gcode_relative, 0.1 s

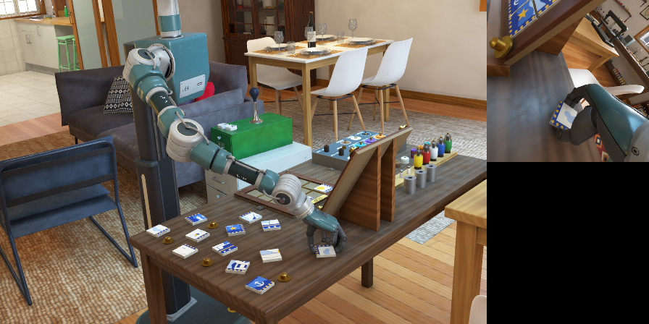R 684 -143 794, 0 0 -100, 81 59 0, 50, tips 15 13 124, 24 78 125, 7 78 125, -10 40 60, -20 39 54. Base. Camera 1354 -1438 1605, -55 76 -34, 82 56 -7

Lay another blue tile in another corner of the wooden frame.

G91 G1 X-3.7 Y0.6 Z11.1 A0.1 B0.1 C1.2 S35.5
